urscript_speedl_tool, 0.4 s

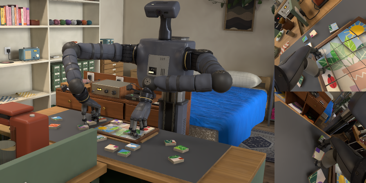R -221 515 1606, 0 100 0, 59 0 81, 44, tips 15 18 125, 24 77 126, 6 76 125, -10 40 66, -21 39 60. L 22 501 1431, 10 98 17, 49 -20 85, 36, tips 15 -22 124, 24 -73 125, 6 -73 125, -10 -43 56, -22 -42 51. Base. Camera 540, 1 22 98, 100 -3 0

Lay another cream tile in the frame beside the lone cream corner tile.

speedl(in_tool([0.000, 0.000, 0.000, 0.00, 0.00, 0.00]), a=5) # right
rq_move(150) # right
set_thumb([0.001, 0.007, -0.001]) # right
set_index([0.000, -0.008, -0.001]) # right
set_middle([0.000, -0.018, 0.000]) # right
set_ring([0.000, 0.000, 0.002]) # right
set_little([0.002, 0.001, -0.002]) # right
speedl(in_tool([0.000, 0.001, -0.007, 0.00, 0.00, 0.00]), a=5) # left
rq_move(120) # left
set_thumb([-0.002, 0.026, 0.000]) # left
set_index([0.000, -0.025, 0.000]) # left
set_middle([0.000, -0.027, 0.000]) # left
set_ring([0.001, 0.001, 0.005]) # left
set_little([0.000, 0.000, 0.000]) # left
set_base([0.000, 0.000, 0.000])
